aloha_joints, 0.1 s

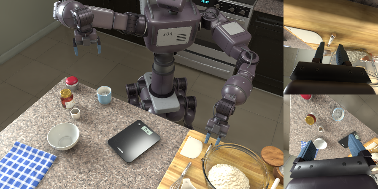R joints -57 100 93 110 -66 109 -156, 396 -496 1269, 0 0 -100, 0 100 0, 94. L joints 87 32 -70 62 -101 48 7, 828 9 992, 46 -40 -79, 66 75 0, 36. Torso joints 217. Camera 1520 -473 2044, -70 15 -70, 20 98 1
[1.521, 0.564, -1.226, 1.074, -1.770, 0.839, 0.118, 0.38, -0.995, 1.751, 1.622, 1.923, -1.158, 1.898, -2.719, 1.00, 0.217]

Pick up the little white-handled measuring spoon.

[1.518, 0.559, -1.227, 1.065, -1.770, 0.835, 0.112, 0.38, -0.996, 1.751, 1.622, 1.923, -1.158, 1.898, -2.719, 1.00, 0.217]
